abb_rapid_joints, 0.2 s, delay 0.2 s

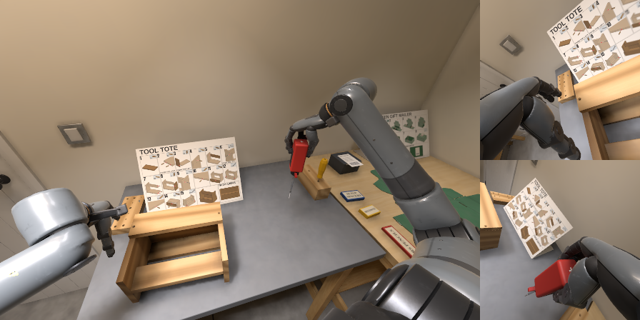R joints -5 66 39 119 80 -93 3, 453 -479 339, 0 0 -100, 98 20 0, 35, tips 7 20 122, 26 71 124, 6 71 124, -14 43 56. L joints 58 59 -61 125 42 -81 74, 558 87 214, 0 2 -100, -100 6 0, 96, tips 16 11 122, 29 -104 124, 6 -104 124, -18 -105 121. Torso joints 754. Base. Head -32 34. Camera 125 -48 648, 70 -44 -56, -53 -85 0
T_ROB_R: MoveAbsJ [-4.7,66.3,38.9,118.6,80.0,-93.2,2.9], vmax, fine, tool0;
T_ROB_R: g_MoveTo 34.8;
T_ROB_R: Set_thumb [6.6,19.6,122.3];
T_ROB_R: Set_index [25.7,70.6,124.3];
T_ROB_R: Set_middle [5.6,71.3,123.6];
T_ROB_R: Set_ring [-13.6,42.9,56.5];
T_ROB_L: MoveAbsJ [57.9,58.7,-61.2,125.0,42.3,-81.3,74.3], vmax, fine, tool0;
T_ROB_L: g_MoveTo 96.0;
T_ROB_L: Set_thumb [16.4,10.8,122.5];
T_ROB_L: Set_index [28.8,-103.6,124.3];
T_ROB_L: Set_middle [5.6,-104.3,124.4];
T_ROB_L: Set_ring [-17.8,-104.6,121.4];
Set_torso [754.5];
Set_base [0.0,0.0,0.0];
Set_head [-32.1,34.0];

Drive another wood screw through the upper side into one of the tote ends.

T_ROB_R: MoveAbsJ [-1.2,68.7,37.7,118.8,84.1,-94.6,2.7], vmax, fine, tool0;
T_ROB_R: g_MoveTo 20.3;
T_ROB_R: Set_thumb [16.4,61.5,107.5];
T_ROB_R: Set_index [23.9,48.5,117.3];
T_ROB_R: Set_middle [5.6,49.6,112.9];
T_ROB_R: Set_ring [-13.5,42.8,56.8];
T_ROB_L: MoveAbsJ [57.8,58.8,-61.1,125.1,42.3,-81.1,74.3], vmax, fine, tool0;
T_ROB_L: Set_thumb [16.6,10.8,122.6];
T_ROB_L: Set_index [28.4,-103.7,124.6];
T_ROB_L: Set_middle [5.6,-104.8,124.3];
T_ROB_L: Set_ring [-18.0,-104.9,121.3];
